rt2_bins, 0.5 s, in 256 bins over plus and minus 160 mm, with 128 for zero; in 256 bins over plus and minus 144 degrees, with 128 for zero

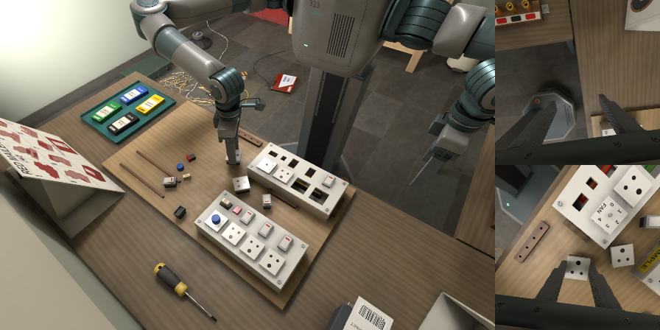R 537 -70 66, 0 0 -100, 86 51 0, 46. L 364 417 167, 0 0 -100, 100 0 0, 90. Base. Camera 950 320 727, -48 -39 -79, -60 80 -3

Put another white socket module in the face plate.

0 123 200 171 128 128 95 182 128 128 128 128 128 128 76 128 128 128
